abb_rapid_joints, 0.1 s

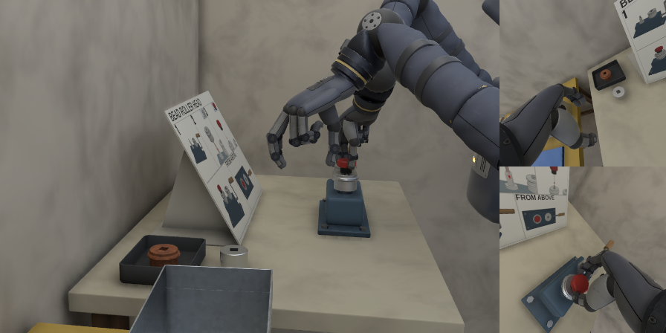R joints 143 -4 -120 104 125 -90 153, 400 -20 947, 0 0 -100, 32 -95 0, 34, tips 14 22 124, 24 71 125, 5 71 126, -10 43 56, -22 42 51. L joints 100 69 -67 118 75 -99 57, 482 329 1022, 0 0 -100, -97 -24 0, 64, tips 15 -7 124, 23 -86 126, 6 -87 126, -10 -41 66, -21 -39 60. Torso joints 539. Camera 465 1237 1215, 11 -97 -22, -99 -12 2
T_ROB_R: MoveAbsJ [143.0,-4.0,-120.3,104.5,125.3,-89.7,153.1], vmax, fine, tool0;
T_ROB_R: g_MoveTo 33.9;
T_ROB_R: Set_thumb [14.0,21.9,124.2];
T_ROB_R: Set_index [23.7,70.8,125.2];
T_ROB_R: Set_middle [5.4,70.8,125.6];
T_ROB_R: Set_ring [-10.2,42.8,56.2];
T_ROB_R: Set_little [-22.0,42.0,50.9];
T_ROB_L: MoveAbsJ [100.1,69.3,-66.7,117.7,75.4,-99.2,56.8], vmax, fine, tool0;
T_ROB_L: g_MoveTo 64.4;
T_ROB_L: Set_thumb [15.2,-7.0,124.3];
T_ROB_L: Set_index [23.4,-86.2,125.6];
T_ROB_L: Set_middle [6.4,-86.7,125.6];
T_ROB_L: Set_ring [-10.0,-40.5,65.9];
T_ROB_L: Set_little [-21.3,-38.5,59.5];
Set_torso [539.4];

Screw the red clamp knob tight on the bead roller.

T_ROB_R: MoveAbsJ [136.5,-5.0,-120.9,94.2,135.6,-99.4,171.3], vmax, fine, tool0;
T_ROB_R: g_MoveTo 19.0;
T_ROB_R: Set_thumb [18.1,54.7,113.2];
T_ROB_R: Set_index [22.0,53.2,120.3];
T_ROB_R: Set_middle [5.4,53.5,119.2];
T_ROB_R: Set_ring [-10.4,43.0,56.1];
T_ROB_R: Set_little [-21.6,41.8,51.1];
T_ROB_L: MoveAbsJ [100.2,69.5,-66.6,117.8,75.6,-99.2,56.8], vmax, fine, tool0;
T_ROB_L: g_MoveTo 64.1;
T_ROB_L: Set_thumb [15.2,-7.3,124.3];
T_ROB_L: Set_index [23.9,-86.3,125.6];
T_ROB_L: Set_middle [6.3,-86.8,125.6];
T_ROB_L: Set_ring [-10.0,-40.5,65.8];
T_ROB_L: Set_little [-20.9,-38.6,58.8];
